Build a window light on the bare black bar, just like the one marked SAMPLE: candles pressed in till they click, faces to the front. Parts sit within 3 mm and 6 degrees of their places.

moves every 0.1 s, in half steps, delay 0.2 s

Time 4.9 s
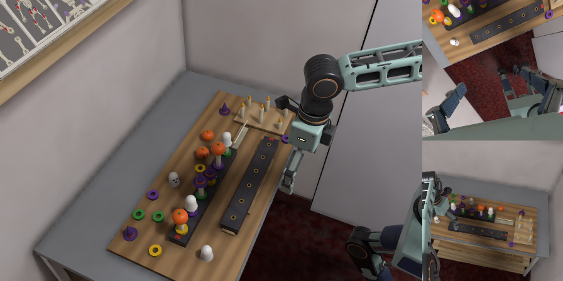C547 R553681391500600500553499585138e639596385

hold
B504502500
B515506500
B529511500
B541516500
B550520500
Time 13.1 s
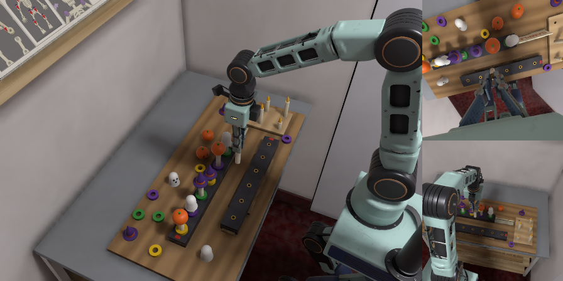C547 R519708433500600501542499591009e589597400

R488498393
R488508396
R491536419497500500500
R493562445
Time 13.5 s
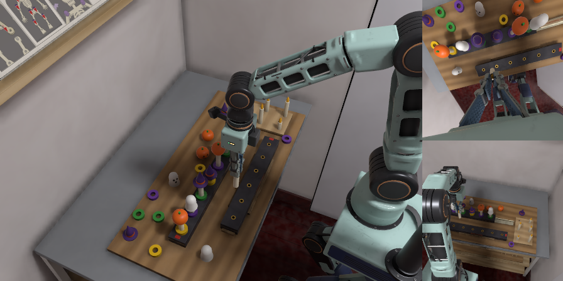C547 R516707407500600501542499591009e593596394

R496564475
R500544493
R500522500
R500508500
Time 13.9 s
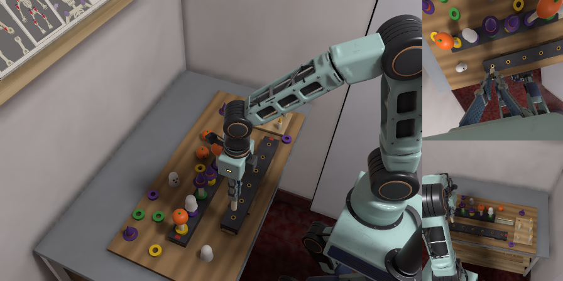C547 R515719399500600500542500591009e587598394

hold
hold
hold
R501512502
R501524504
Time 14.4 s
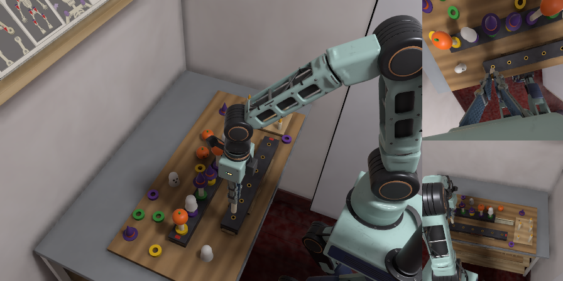C547 R515720399500600500542500591009e586598394

R500532503
R498534501
R500530500
R500522500
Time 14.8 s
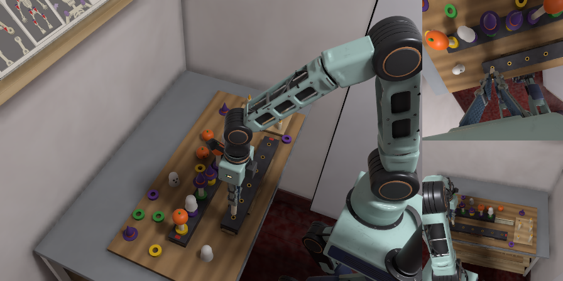C547 R515725400500600500542500591009e582599395

R500512500
hold
hold
R500510500
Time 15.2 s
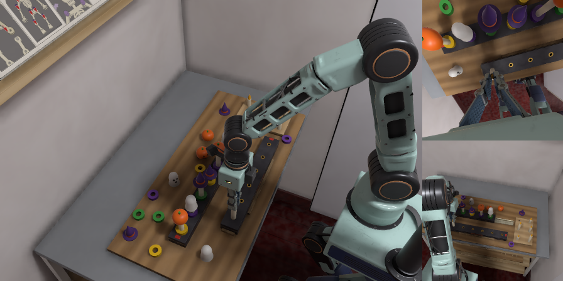C547 R515729400500600500542500591009e580600396

R500520500
R500530500
R503538500
R503536500
R503528500
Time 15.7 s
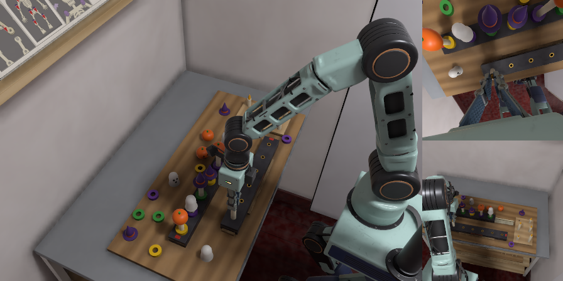C547 R515730399499600500542501591009e579600396

R503516500
R503504500
R503500500
R501500502500500497511
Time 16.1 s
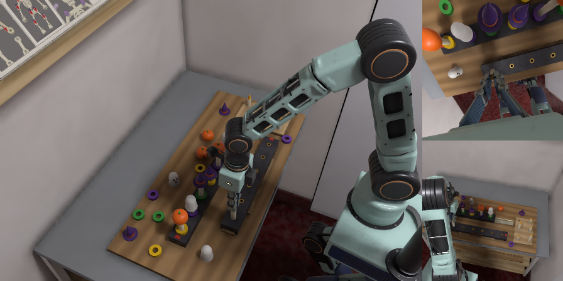C547 R515731399499600500542501591009e579600396

hold
R501500502
hold
hold
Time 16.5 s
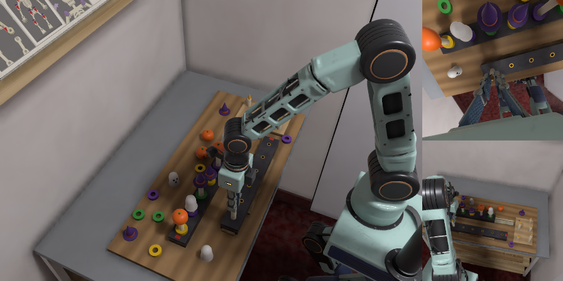C547 R515730400500600500542500591017e579600396

hold
R500482500
R501462504
R505438519
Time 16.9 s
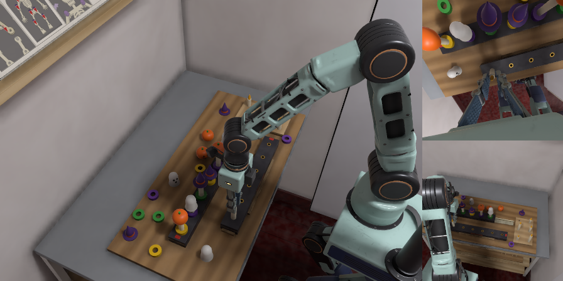C547 R515729400501600500542500591020e580600396

R512428541500500500510
R520444573
R527472595
R530490608
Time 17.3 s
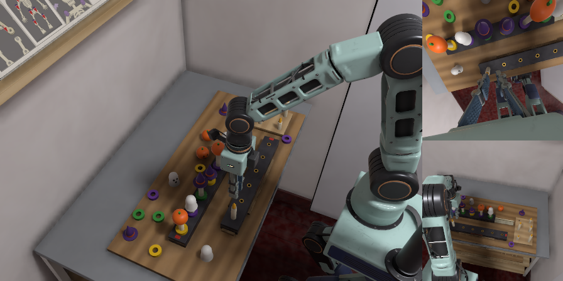C547 R517716408500600500542500591028e590597396

R530496608
R530496608
R530496608
R530496608
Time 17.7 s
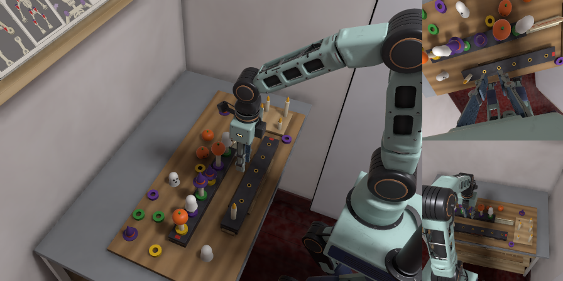C547 R524714432500600499542501591030e591597400

R530496611
R530496611
R530498608
R530496608503500500500
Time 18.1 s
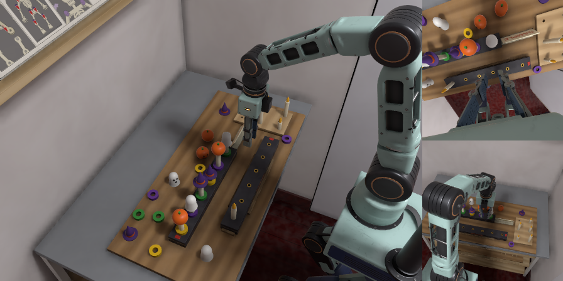C547 R530713455500600499542501591030e588599407

R530496608
R529496607
R529496607
R531496610
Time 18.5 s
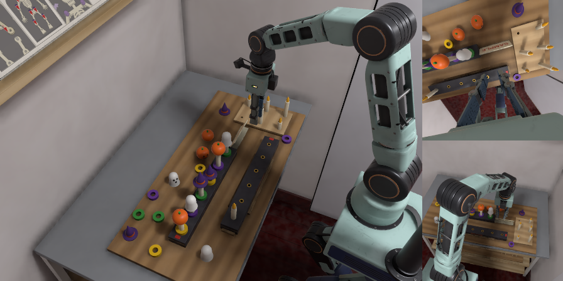C547 R537712479500600499542501591030e584602417

R530498605e479530554
R523514589
R517532565
R511540537
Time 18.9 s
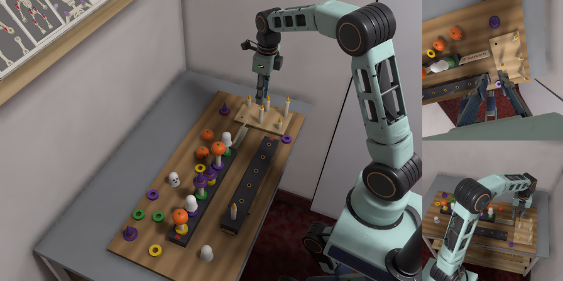C547 R543712499500600499542501591030e581607426

R504538512
R500522500
R499508498
hold
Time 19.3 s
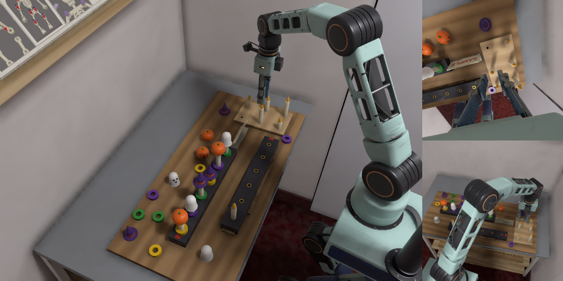C547 R545720505500600499542500591030e578612434

hold
R500500500
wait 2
R500516500
R500532500
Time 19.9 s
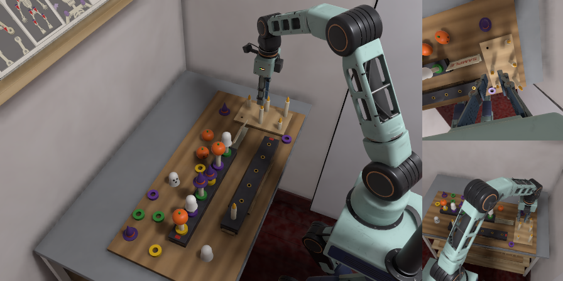C547 R544720505500600500542500591030e578612433

R500538500
R500534500
R500520500
hold
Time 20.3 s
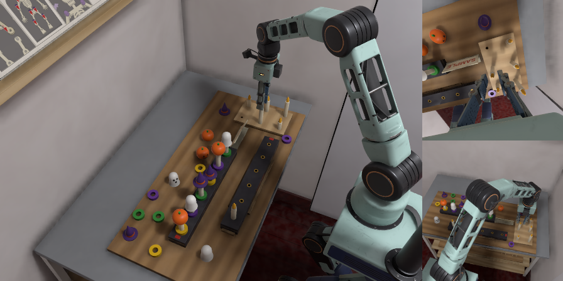C547 R544727505500600500542500591030e577614436

hold
R500498500500500500470
R500500500
hold
hold
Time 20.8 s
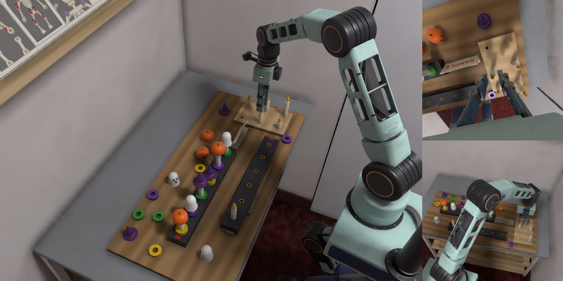C547 R544728505500600500542500591027e576614436

hold
hold
hold
hold
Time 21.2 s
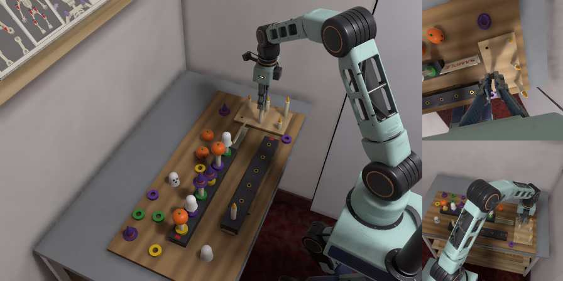C547 R544728505500600500542500591009e576614436

R500482500
R499464496
R495442481
R490430460
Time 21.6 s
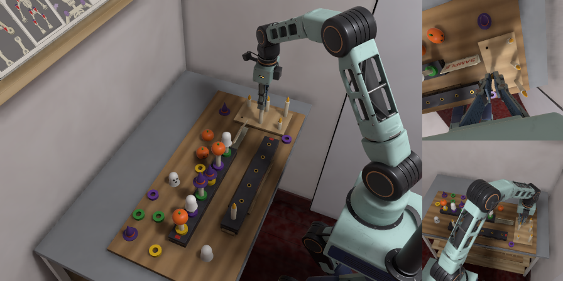C547 R544726505500600500542500591009e577613434

R484444429
R477470407
R474482394
R474484394
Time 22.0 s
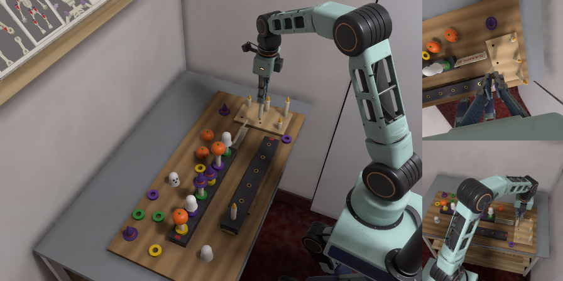C547 R542714494500600500542500591009e582605422

R473486392
R473486392
R474486394
R475486395
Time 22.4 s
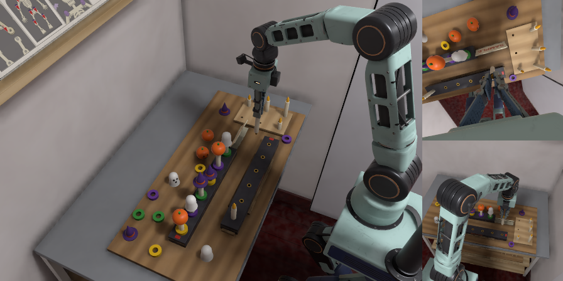C547 R536710471500600501542499591009e588599409

R474486394
R473486392
R474486394
R474486394
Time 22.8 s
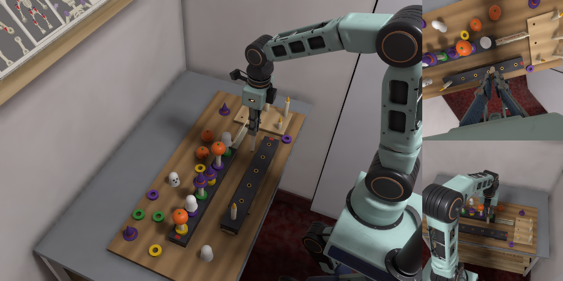C547 R530707448500600501542499591009e594596400

R474486394
R475494398
R477518417
R483546442
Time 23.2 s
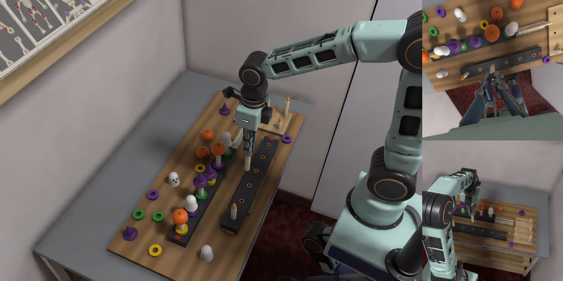C547 R525704425500600501542499591009e598595395

R494552472
R498542491
R500522500
hold
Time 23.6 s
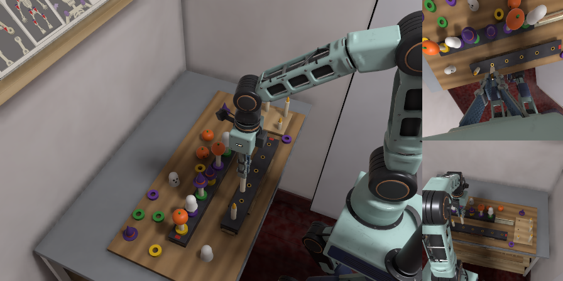C547 R522713414501600500542499591009e594596396

hold
hold
hold
R501512502
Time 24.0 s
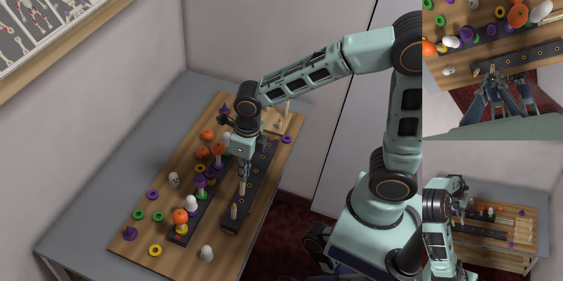C547 R522715414500600500542500591009e593596396

R501524502
R501532502
R500532500
R500528500
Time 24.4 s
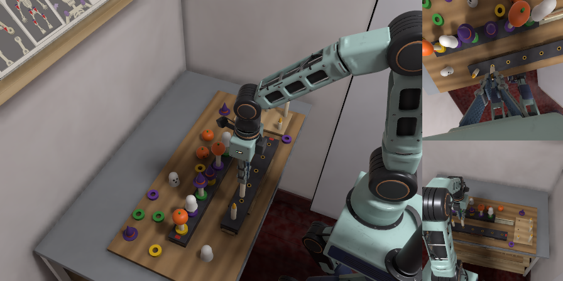C547 R522719414500600500542500591009e591597397

R500522500
R500510500
hold
hold
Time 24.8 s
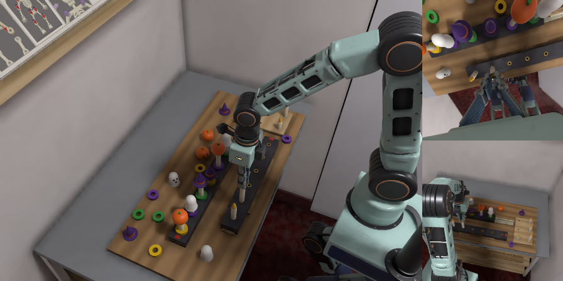C547 R522724414500600500542500591009e588598397

R500510500
R500522500
R500526500
R503534500
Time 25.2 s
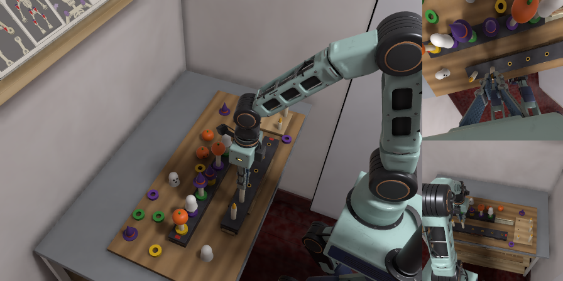C547 R522724414500600500542500591009e587598398

R503534500
R503526500
R503512500
R503500500
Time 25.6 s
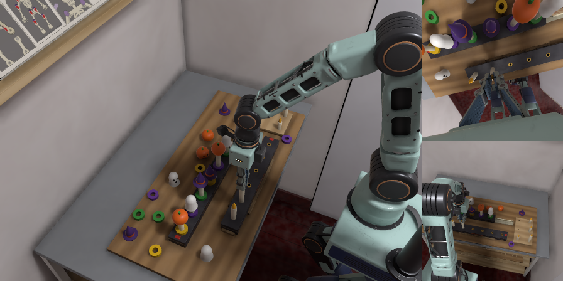C547 R522726414499600500542500591009e586598398

R503498500
R503498500499500498511
hold
hold
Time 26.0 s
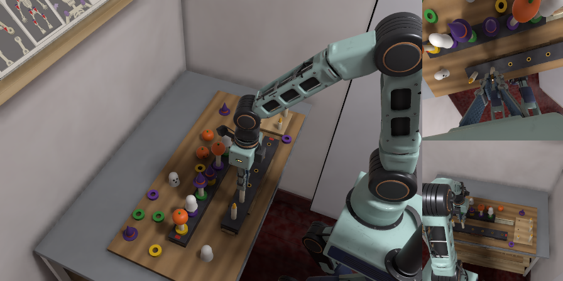C547 R522726414500600500542500591009e587598398

hold
hold
hold
R500484500
R500466503
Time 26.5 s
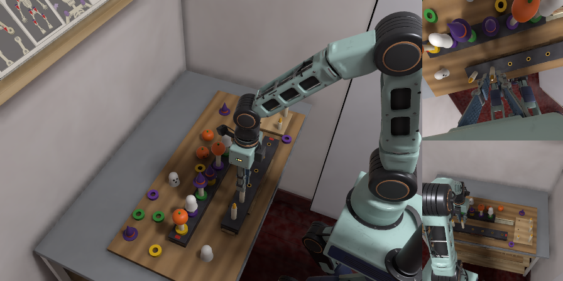C547 R522725414500600500542500591020e587598398

R508450517
R518446537500500500510
R531464564
R541490587
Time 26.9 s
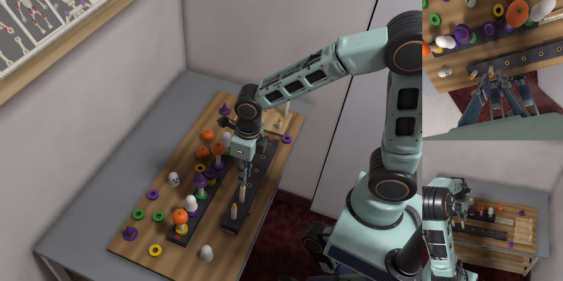C547 R524716418500600500542500591021e594596396

R544504597
R546506596
R547506598
R545506599
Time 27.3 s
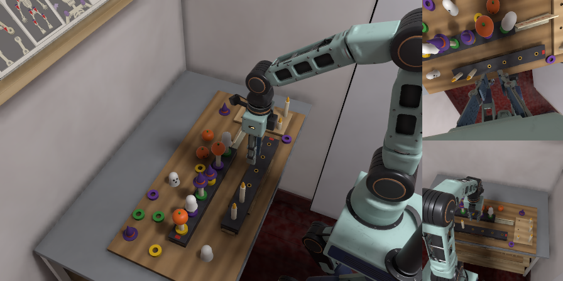C547 R533715438500600499542501591030e596596399

R544506597
R546506596503500500500
R546506596
R547506598
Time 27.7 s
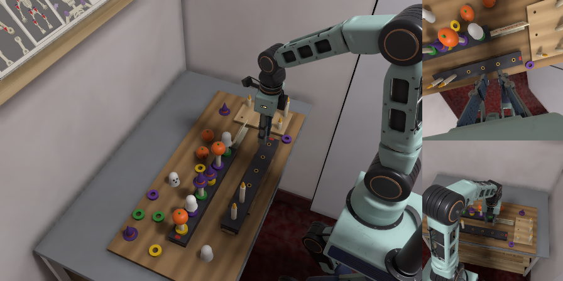C547 R543716459500600499542501591030e593597406

R546508596
R547506598
R545508599
R543514596
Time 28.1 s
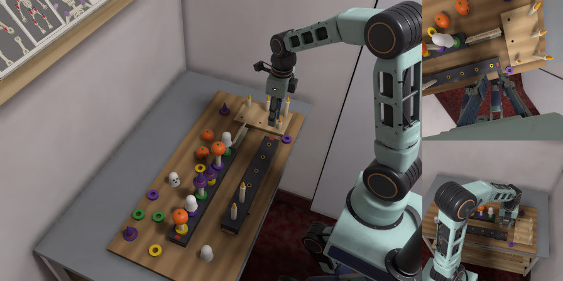C547 R553717480500600499542501591030e590600415

R534536574
R525556549
R511556524
R502540509
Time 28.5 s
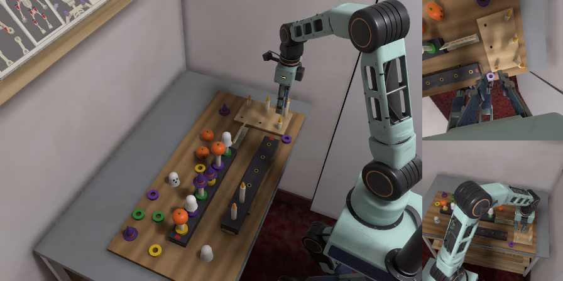C547 R561725496500600499542501591030e586606428

R500520500
R499508498
R499502498502500499500
hold
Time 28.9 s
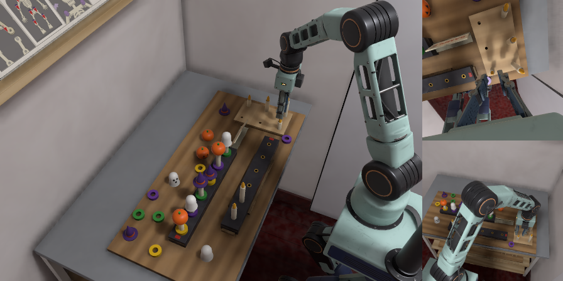C547 R562730498500600499542501591030e584608431

hold
hold
hold
R500516500
R502530499
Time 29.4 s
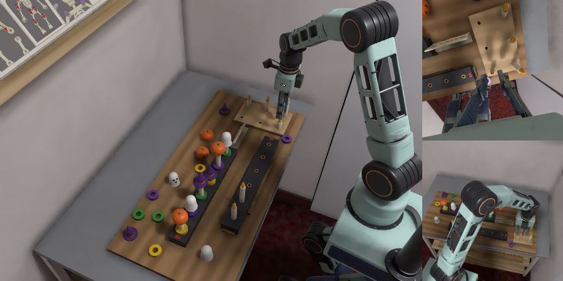C547 R561730497500600500542500591030e584608430

R502538499
R500532500
R500520500
hold
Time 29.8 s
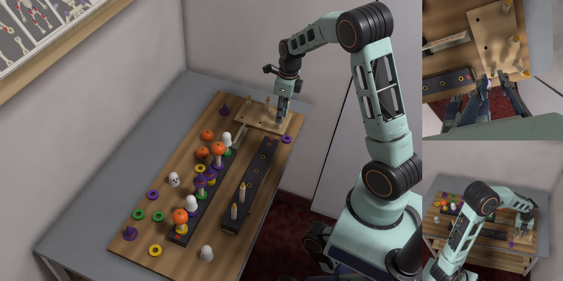C547 R562737497500600500542500591030e583610433

hold
R500500500500500500470
hold
hold
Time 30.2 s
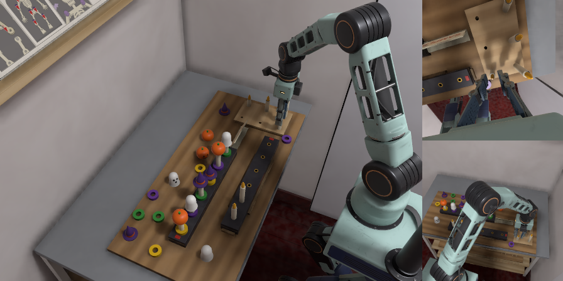C547 R562738497500600500542500591030e582610434

hold
hold
hold
hold
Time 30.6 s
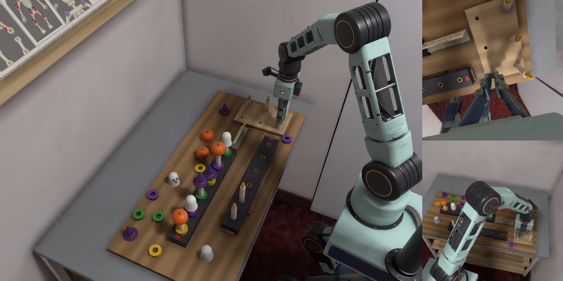C547 R562738497500600500542500591009e582610434

hold
R500484500
R499466498
R493444488
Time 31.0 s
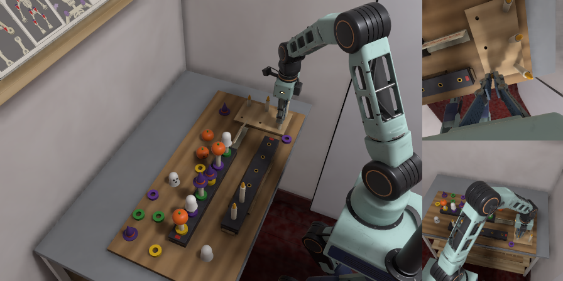C547 R562737497500600500542500591009e583610433

R485436471
R473446442500500500500
R464466420
R455480408
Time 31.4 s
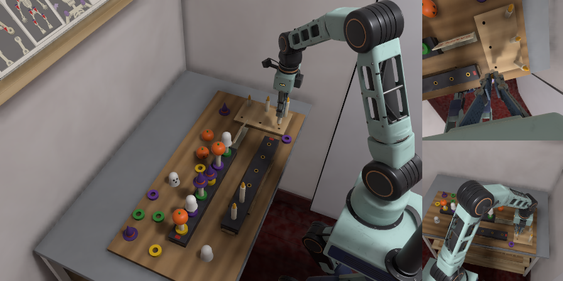C547 R559725491500600500542500591009e586604424

R454486407
R455488406
R455486406
R455486406
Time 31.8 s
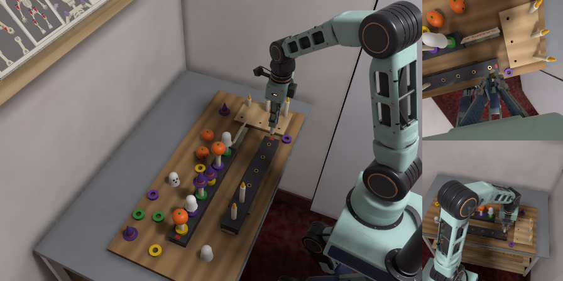C547 R549721471500600501542499591009e590599412

R455488406
R455488406
R455486408
R457486407
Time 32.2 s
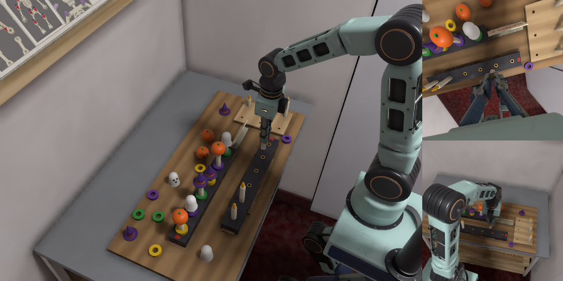C547 R539718451500600501542499591009e593597403

R459492413
R468512432
R476530453
R487538477
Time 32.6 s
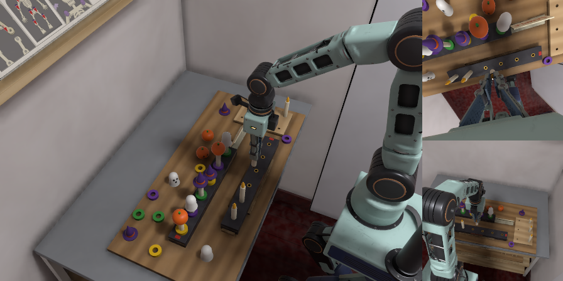C547 R531717434500600501542499591009e595596399

R495534494
R500520500
R500506500
hold
